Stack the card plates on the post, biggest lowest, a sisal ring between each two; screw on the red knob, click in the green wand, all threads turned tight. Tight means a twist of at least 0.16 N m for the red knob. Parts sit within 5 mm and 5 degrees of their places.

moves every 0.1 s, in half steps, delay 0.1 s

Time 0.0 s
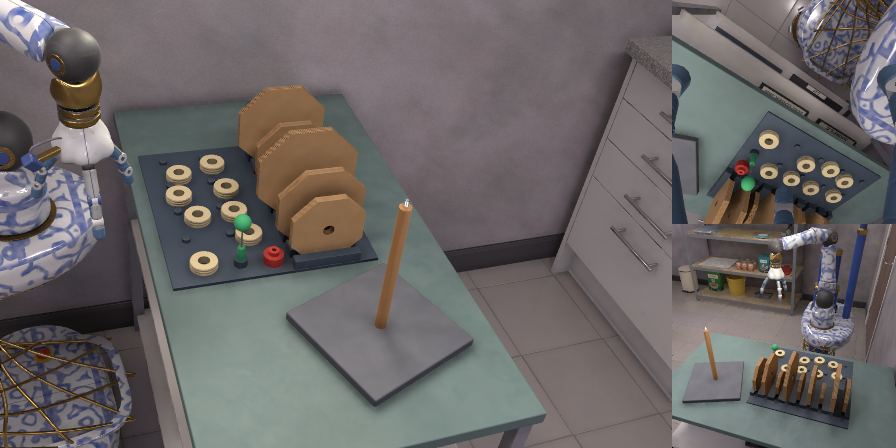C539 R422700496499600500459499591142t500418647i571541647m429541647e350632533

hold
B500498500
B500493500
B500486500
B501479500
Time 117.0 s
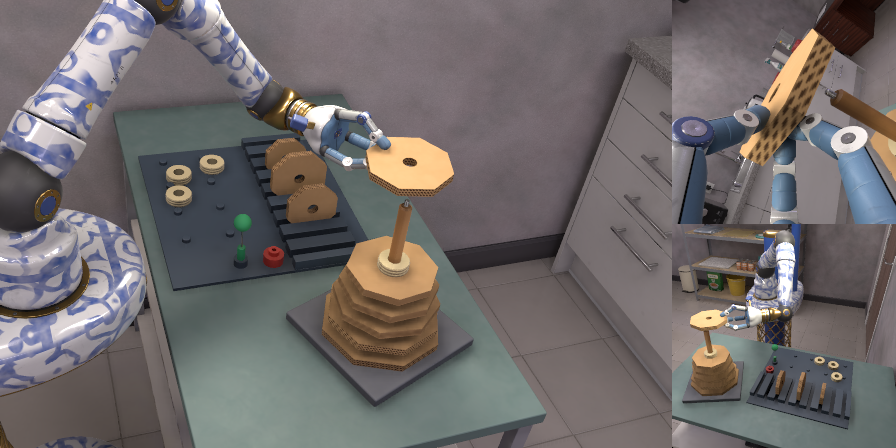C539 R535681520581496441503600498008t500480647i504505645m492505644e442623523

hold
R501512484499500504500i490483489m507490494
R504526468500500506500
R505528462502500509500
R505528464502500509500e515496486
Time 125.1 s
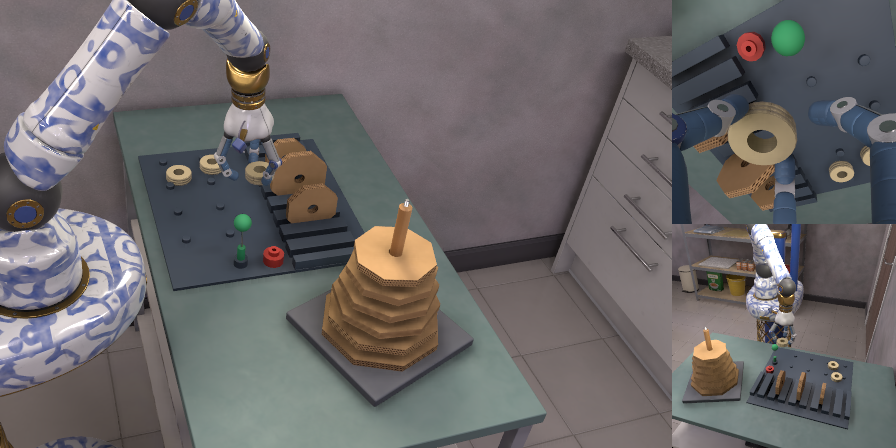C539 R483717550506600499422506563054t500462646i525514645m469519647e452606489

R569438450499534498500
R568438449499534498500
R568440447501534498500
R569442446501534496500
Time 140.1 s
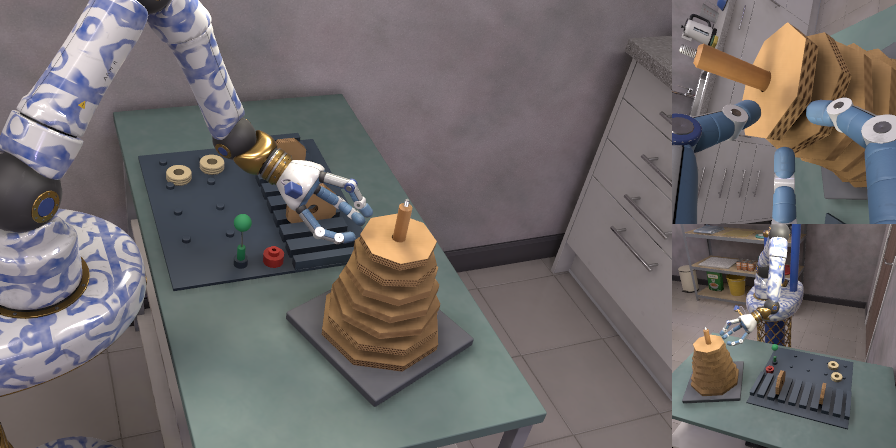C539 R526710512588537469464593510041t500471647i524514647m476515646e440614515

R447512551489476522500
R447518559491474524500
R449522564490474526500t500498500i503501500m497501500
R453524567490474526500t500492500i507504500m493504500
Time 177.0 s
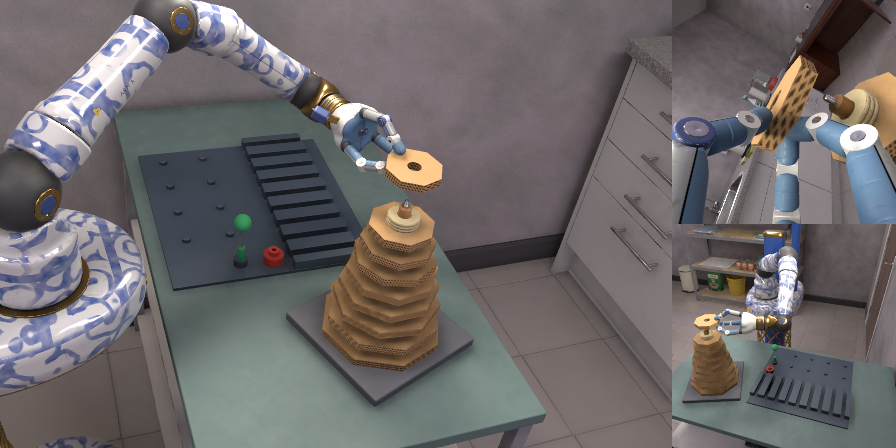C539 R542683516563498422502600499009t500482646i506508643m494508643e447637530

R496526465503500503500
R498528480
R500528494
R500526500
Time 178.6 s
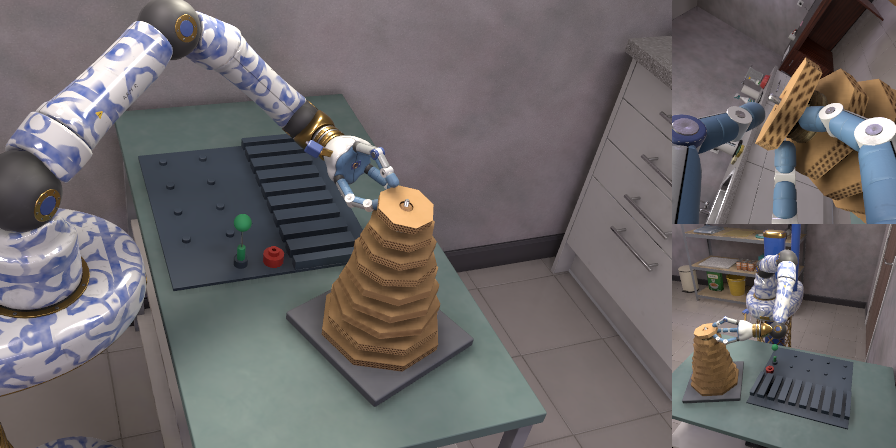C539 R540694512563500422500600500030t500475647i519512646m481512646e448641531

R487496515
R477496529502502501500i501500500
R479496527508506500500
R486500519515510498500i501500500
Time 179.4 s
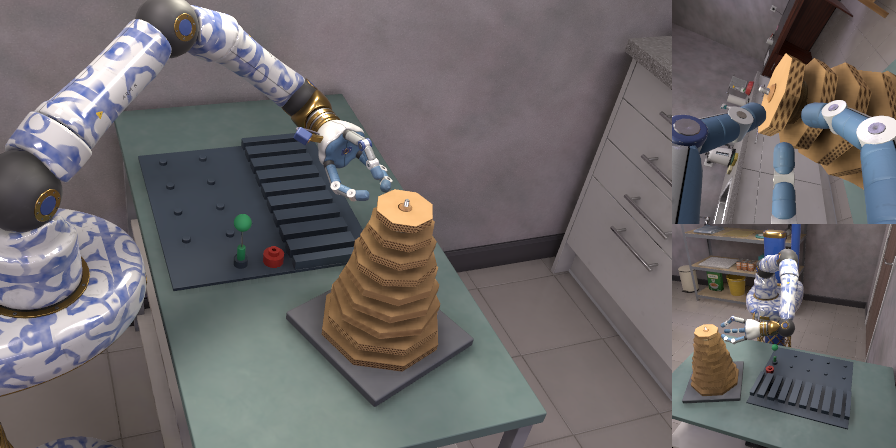C539 R533697520551517416503598522032t500476647i521512646m480512646e448640531

R478524516530522499500
R478526516530520497500
R478530516530520497500
R477530514530520499500
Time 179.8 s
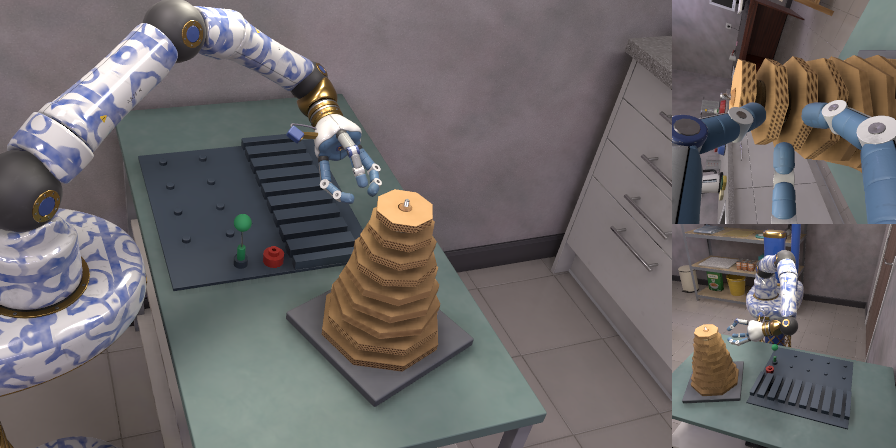C539 R528702523540534415509591540032t500476647i521512646m480512646e451641530

R477532514532520499500
R474534515532522499500t500497500i503501500m497502500
R474536515530522499500t500492500i507504500m492505500
R474536515530520499500t500491500i508504500m492505500
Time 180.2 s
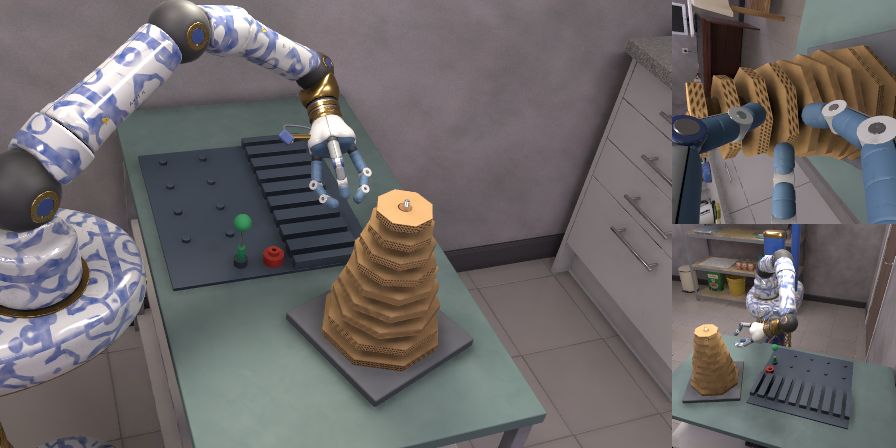C539 R522710527527553420518579558035t500474647i522513646m478513646e453640528

R474536515532520497500t500494500
R474536515532520497500
R473538515532520499500i501501500
R472540517532520499500
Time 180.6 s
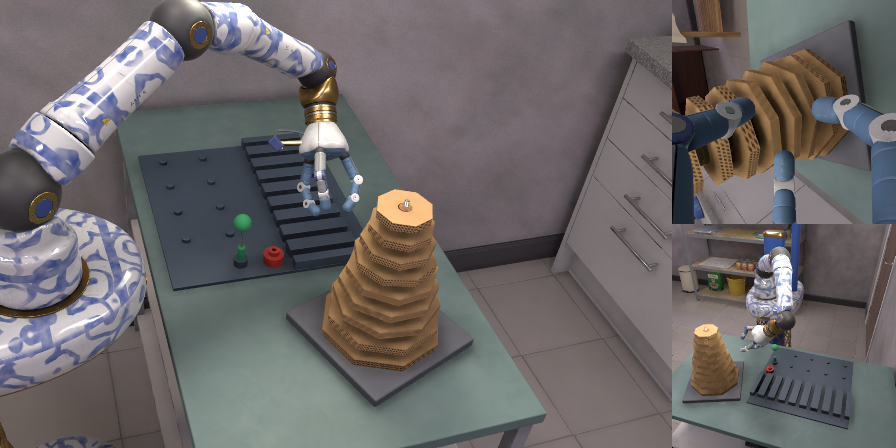C539 R516719530516570431529564572051t500466647i529516646m471517646e454636524

R473540515532522499500
R471540514532522499500
R470540516530520499500
R470540516530520499500
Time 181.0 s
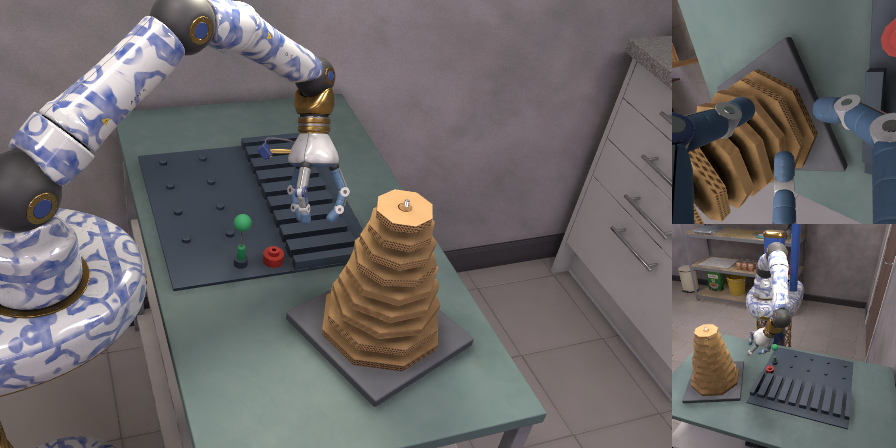C539 R509729534507585447542546579051t500466647i529517646m471517646e455631521

R472540517532520497500
R471540514532520497500
R470540516532520499500
R470540516532520499500
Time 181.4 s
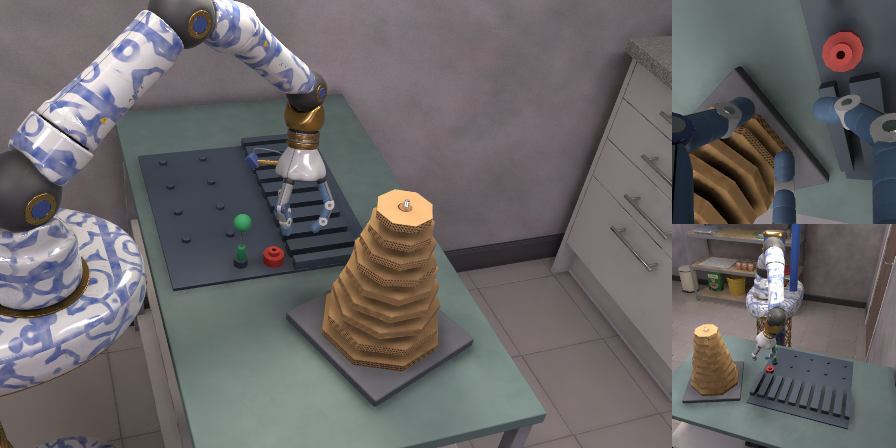C539 R502739538502595468555526580051t500466647i529517646m471517646e455627516

R471540514532520499500
R471540514530520499500
R476532511526518497500
R483524509520512498500
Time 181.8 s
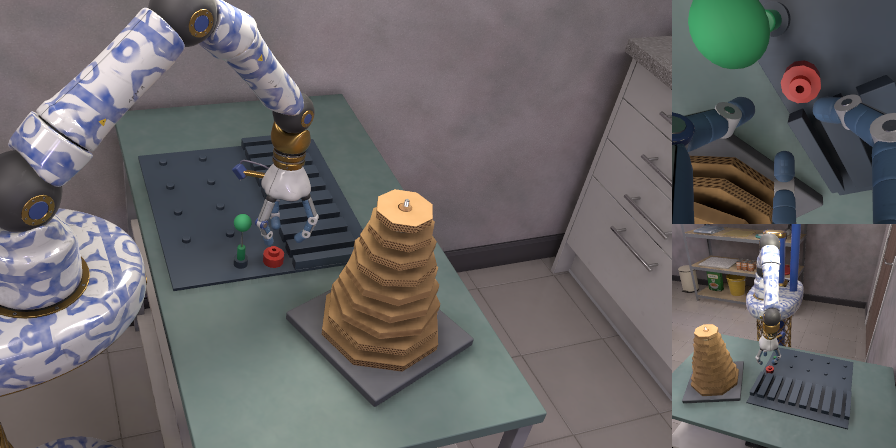C539 R495748542499599489567508574051t500466647i529517646m471517646e457624512

R491512503511506499500
hold
R500500500
R500500500
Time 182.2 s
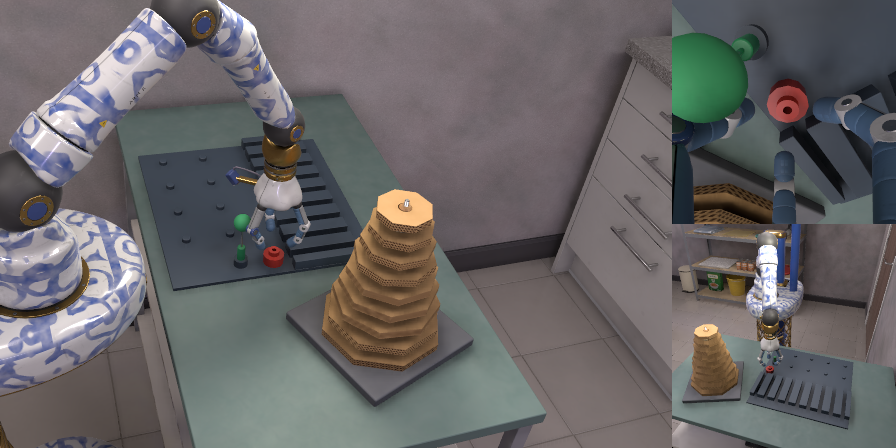C539 R494750543500600496570503572051t500466647i529517646m471517646e457624511

R500504500
R500524500
R501546498t500503500i498499500m502498500
R501550498t500505500i496498500m504497500
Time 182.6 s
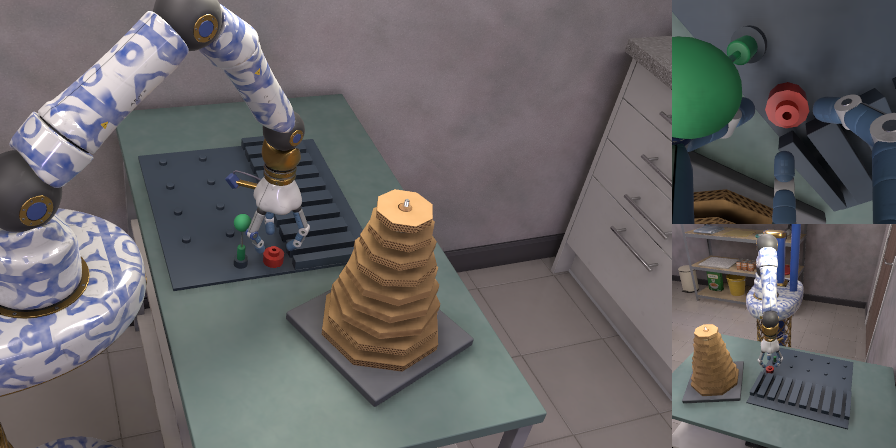C539 R494756543500600496570503572050t500467647i529517646m472517646e459627513

R501542498502500501500t500505500
R499524498t500505500i496498500m504498500
R498508499500500500500t500505500i496498500m504498500
Rt500505500i501500500m499501500
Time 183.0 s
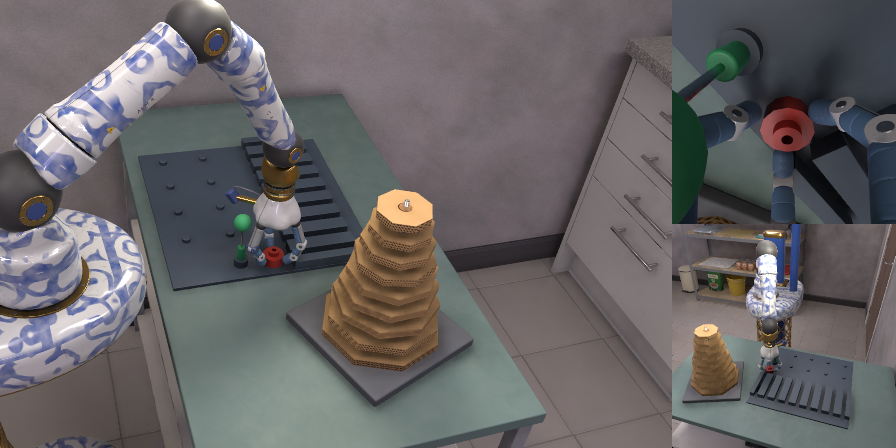C539 R493762543499600496570503572039t500474647i525514647m475513647e461631514

R500500500t500505500i501501500
Rt500502499i495497499m505498499
Rt500504498i489494497m510495497
R500498500t500506496i486492494m513493495
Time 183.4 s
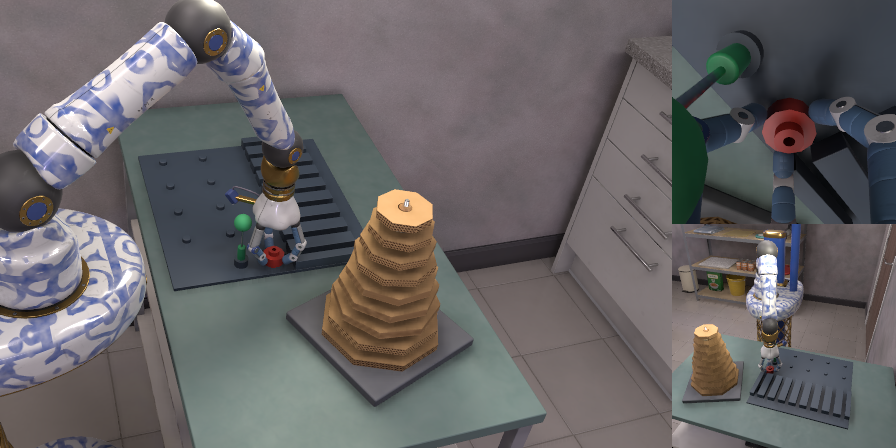C539 R494762543499600496570503572037t500476646i525514647m476513646e462631514

R500482500500498500500t500507497i487494495
R502462499500496500500m512496495
R513448491500486500500m512496496
R526440485500474500500i488495496
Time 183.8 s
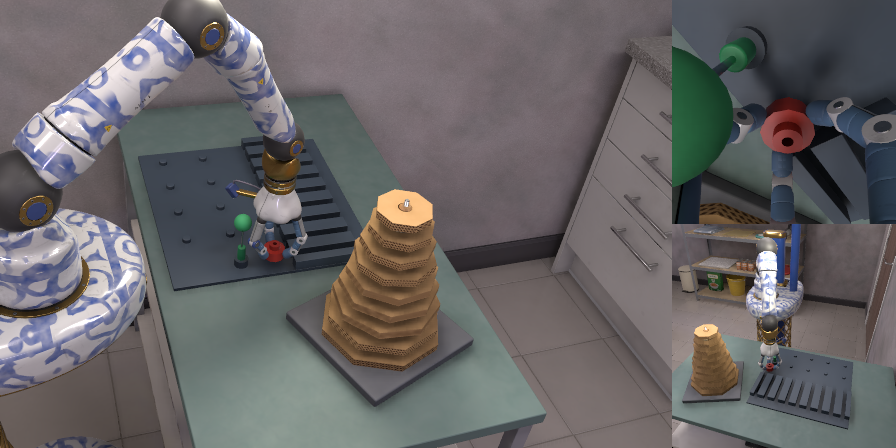C539 R495755542500600496566503575036t500476646i524514646m476512646e460626511

R535432481502468501500
R539426481502466501500
R540422479499464502500
R540420477499464502500m513497496
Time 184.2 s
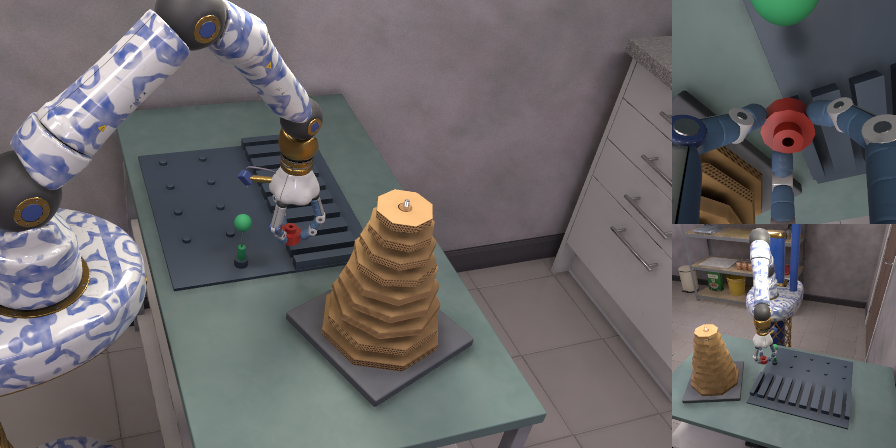C539 R503739538500600497544503590036t500477646i524514646m476512646e460619501

R544418478500466500500
R544418478500464500500
R542416477500464500500
R542414477500466500500
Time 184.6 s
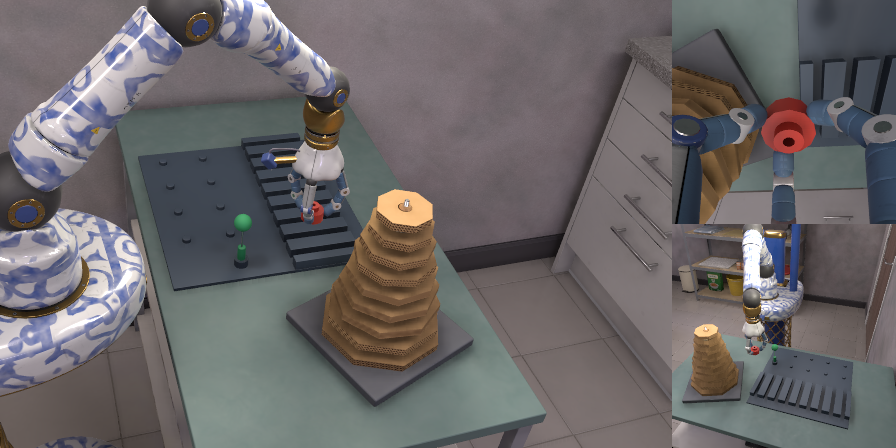C539 R514718533500600498515502599036t500477646i525514647m477513646e460613492

R544414478500466500500
R545414476499464502500
R545416474499464502500
R546418472502464501500
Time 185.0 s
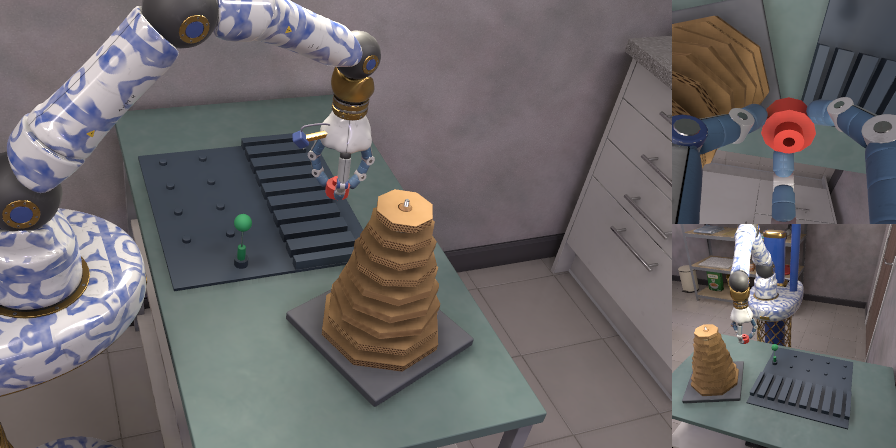C539 R523701528500600498491502600036t500477646i525514647m477513646e460611486

R549422471502466501500
R552430466500466500500i487495495
R553444462500464500500
R555458456500464500500
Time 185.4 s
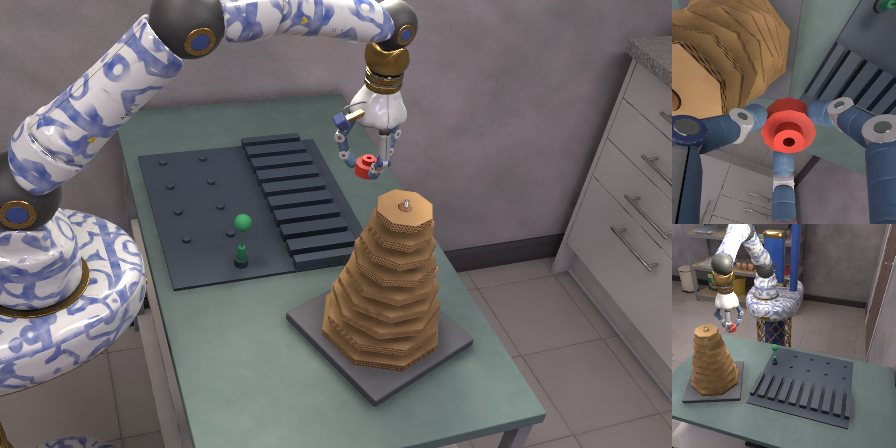C539 R536684520500600499461501592036t500477646i525514647m477513646e464614482

R557472448500466500500
R558484446500466500500
R550492452500472500500
R538498463500480500500
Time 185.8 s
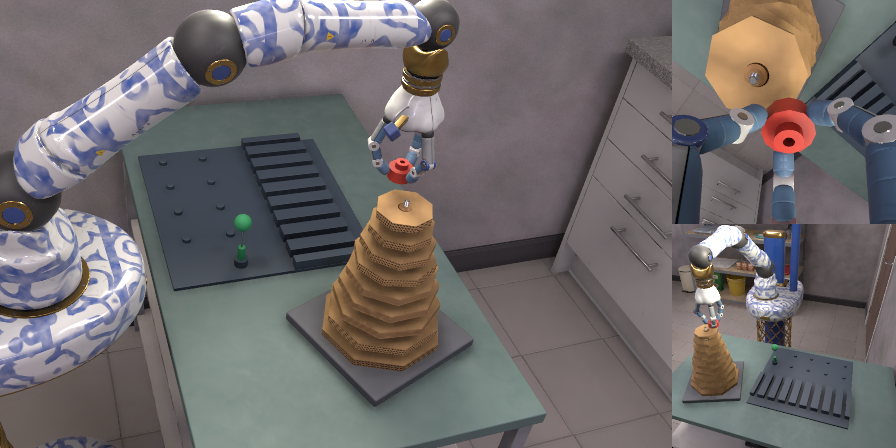C539 R547681510499600499442501582036t500477646i525514647m477513646e472622479

R520500483500488500500
R506500495t500505498i486496495m514496495
R500500500
Rm513497496
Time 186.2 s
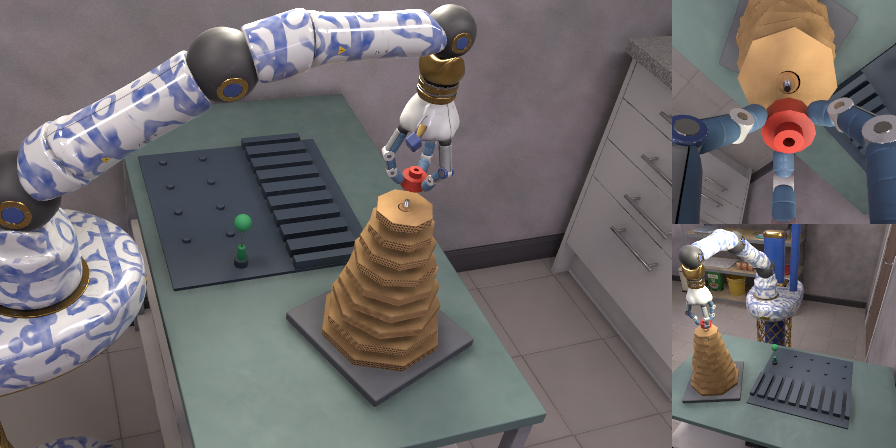C539 R549681508499600499438500578036t500477646i524515647m477513646e475625478

Rt500506498i484494493m516496494
R497502497t500509497i481492492m519494493
R496504493501500498500m519494492
R497504491i480492492m520494492
R497504491i481493492
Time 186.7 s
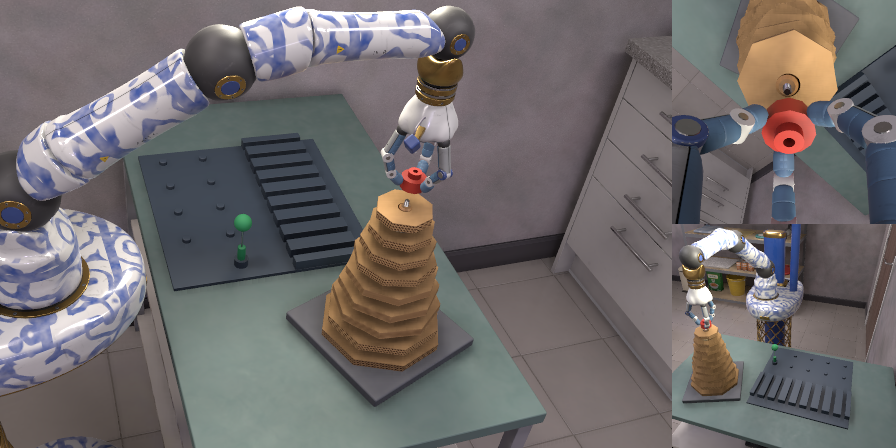C539 R549682507500600499438501578035t500478646i524515646m477513646e473623477

R497504491
R497504491
R497504491
R497504491
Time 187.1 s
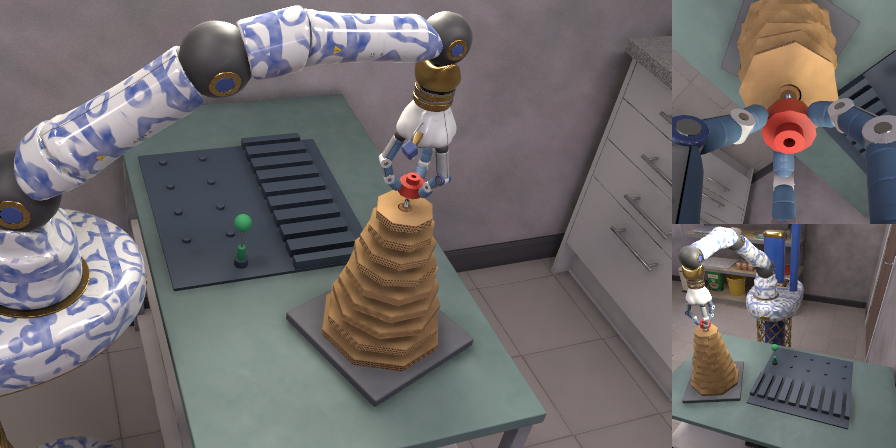C539 R548683505500600499438501578035t500478646i524515646m477513646e472621475

R495504490
R494504492
R497506495502500499500
R501510498
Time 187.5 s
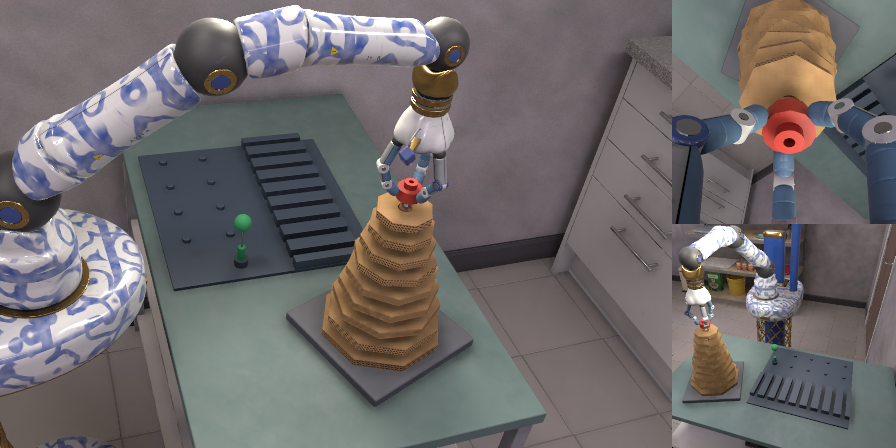C539 R547684503500600499438501578035t500478646i524515646m477513646e471619474

R500510500500500500500
R500510500
R500510500
R500512500
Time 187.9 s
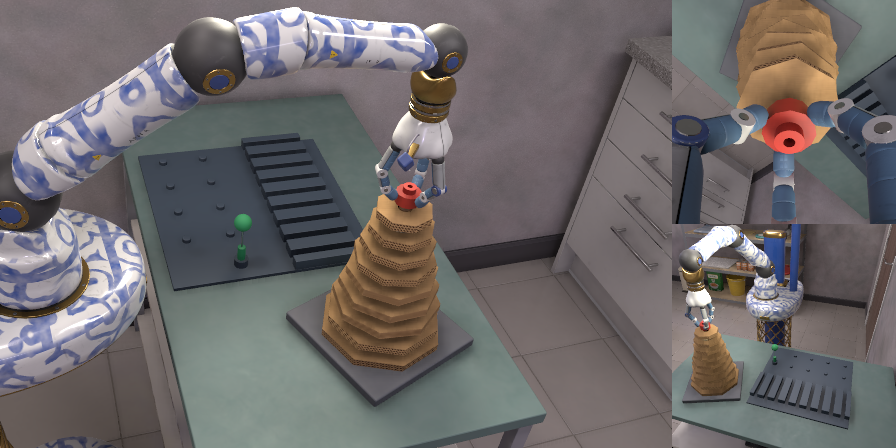C539 R547687503500600500438500578035t500478646i524515646m477513646e472620473

R500512500
R500500500t500507497i481492492m520495492
hold
hold
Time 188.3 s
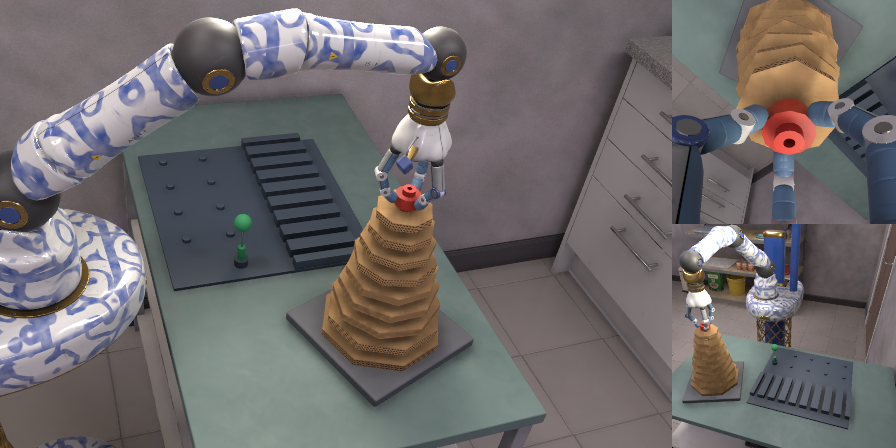C539 R548687503500600500438500578035t500478646i524515646m477513646e471619473

hold
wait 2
R498500499500544500500
R498500499500588500500t500506498i482493493m518496493
R496500499500602500500t500505498i482495493m517496493
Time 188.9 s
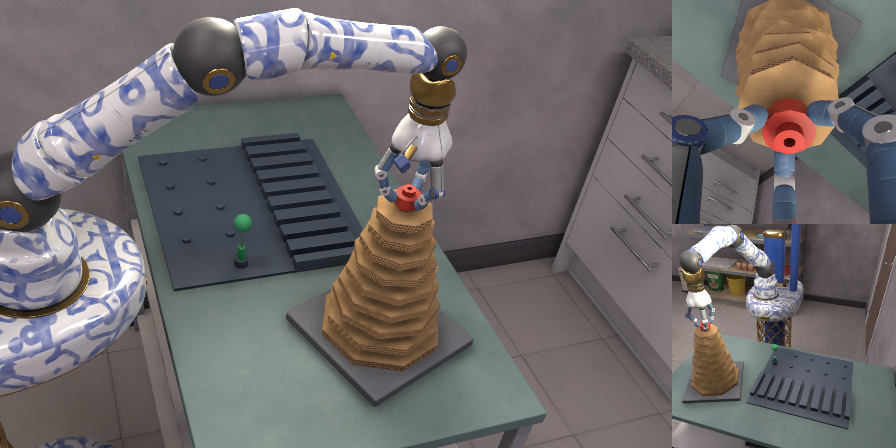C539 R547687503501600500458500591036t500478646i525514646m477514646e471619475

R496500499502602501500t500504499i483496494m516496494
R496500499501602502500t500503499m515496494
R496500499501602502500i484496494m514496495
R496502501500602500500
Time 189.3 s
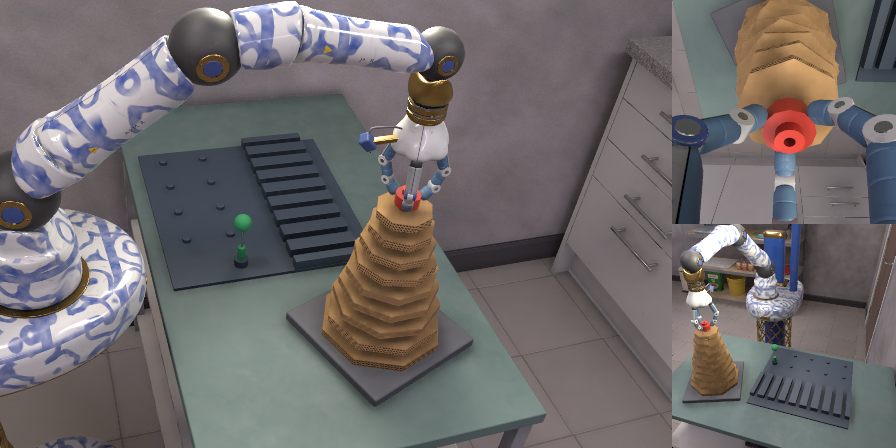C539 R547687503500600500543500590036t500477646i525514646m477514646e469618478

R496502501500604500500i484497494
R496500501502604501500t500503499
R498500501502602501500m514496495
R497500503499602502500
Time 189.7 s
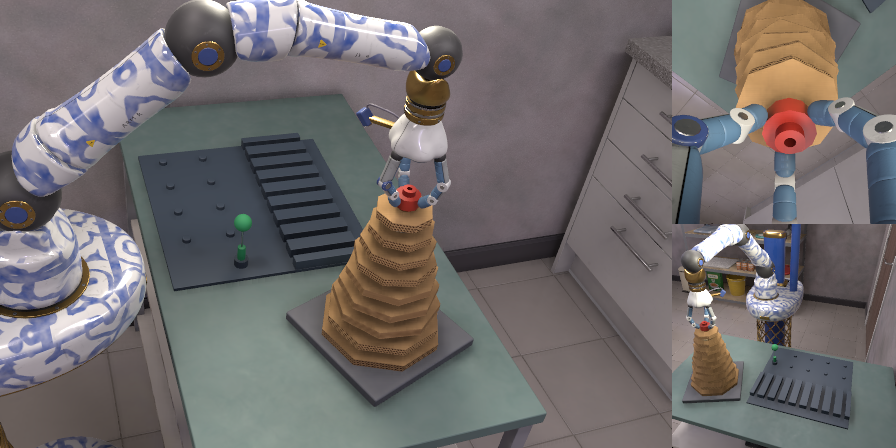C539 R546687503501600500591499541036t500477646i525515646m477514646e467617481

R497500503499602502500i485496494m513496495
R499502504502602501500
R499500504502602501500
R499500504500604500500i485496495
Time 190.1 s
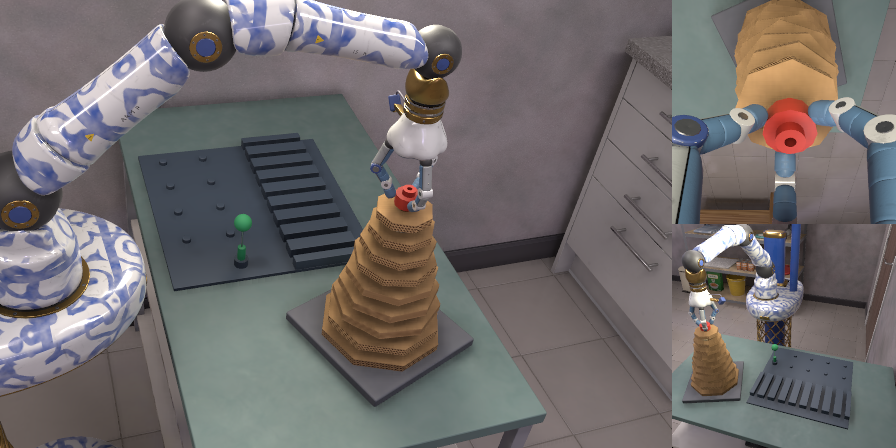C539 R546687503500600500594500465036t500477646i525515646m477514646e467617485

R499500504500604500500
R501500502500602500500
R501500502500602500500
R501500502500604500500
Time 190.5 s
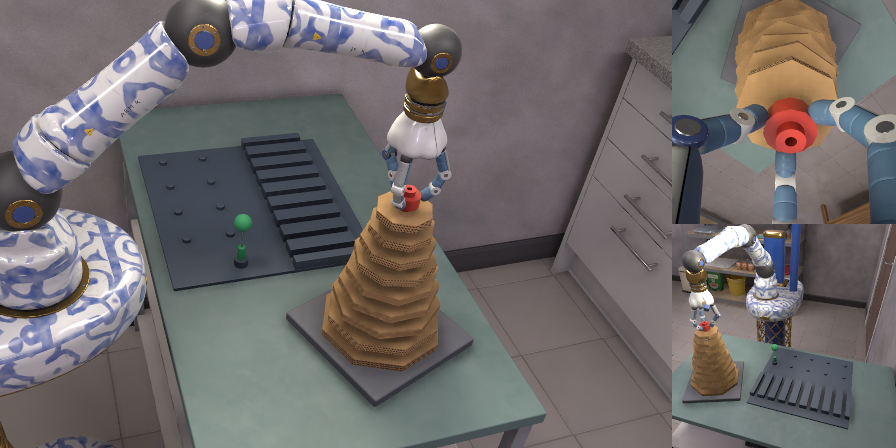C539 R546687504500600499532499405036t500477646i526515646m478515646e466618489

R502500501502604501500m513495495
R502500501502602501500
R502500501500602500500
R502500501500602500500
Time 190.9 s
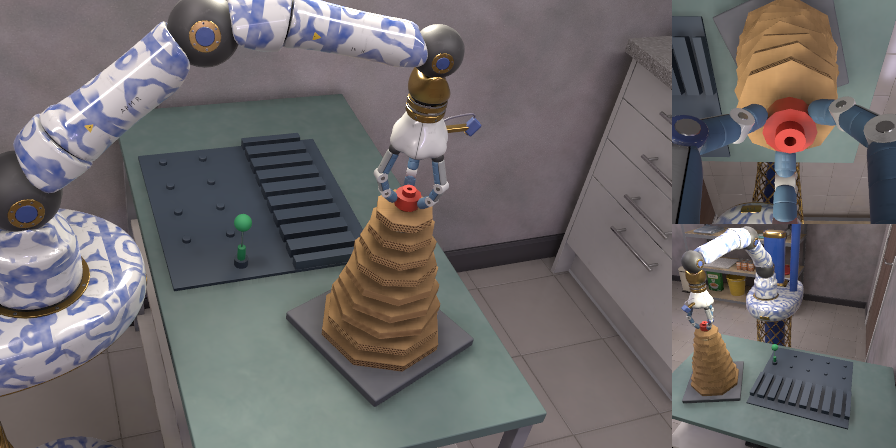C539 R547687504500600500464500407036t500477646i526515646m478514646e467620492

R502500499500602500500
R502500499500604500500
R502502499500598500500t500502499i488497496m509497497
R501500498500564500500t500501500i496499499m503499499
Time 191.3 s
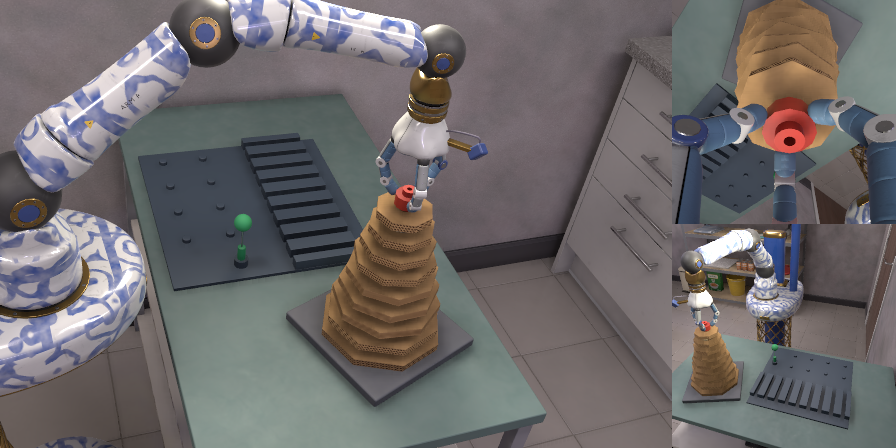C539 R547687504501600500409500460036t500477646i526514646m478514646e467622496

Rt500499500i501500500m500501500
R500502500500464500500t500499500i501501500m499501500
R498502501500416500500t500498500i501502500m498501500
R498500501500396500500t500497500i502502500
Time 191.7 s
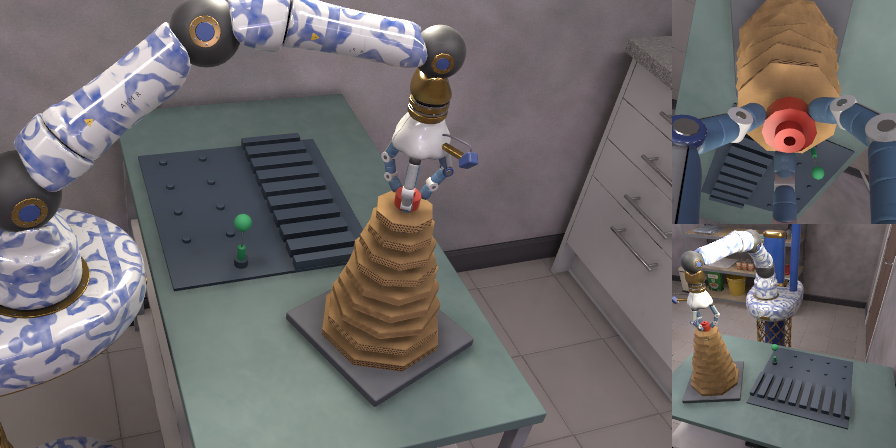C539 R547687504500600500414500449040t500475646i528515647m476515646e467621495

R498500501498392499500t500494500i503502500m497502500
R496500499498392499500t500494500
R496500499500392500500i501501500m497501500
R497500497500392500500t500498500i499499500
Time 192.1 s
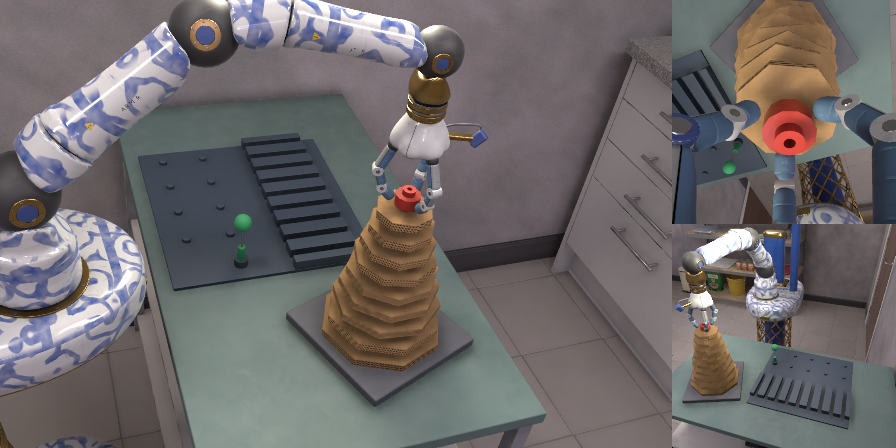C539 R547687504500600499469499405048t500469646i530517647m474516646e467620491

R497500497500392500500t500499500i498499500
R499500498500392500500
R499500498500392500500
R499500498500394500500
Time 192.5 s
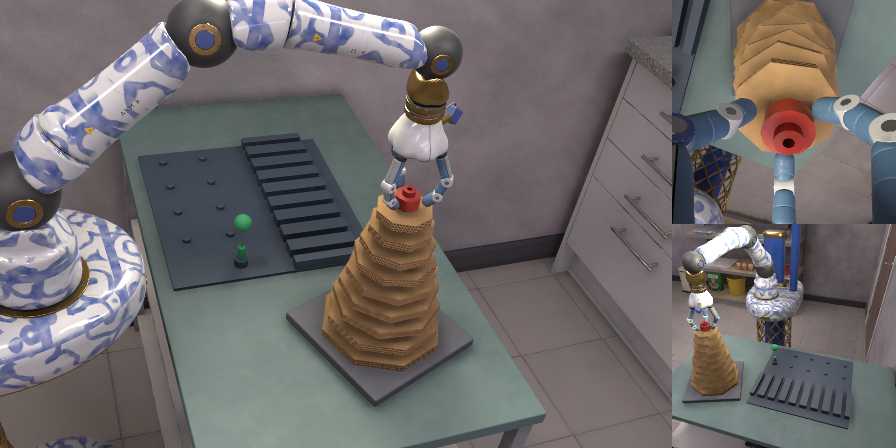C539 R546688504500600500558500419049t500468646i528516647m472516646e467618487

R499500498500394500500
R499500498500392500500
R499500498500392500500
R501500498500392500500
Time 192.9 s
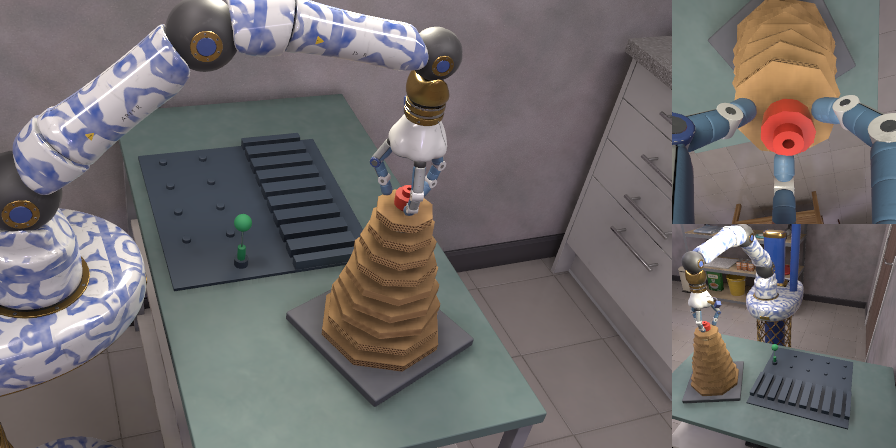C539 R546688503500600500599500488049t500468646i528516647m472516646e467617483

R502500499500394500500
R502500499500394500500
R501500498501392498500
R501500498499392498500
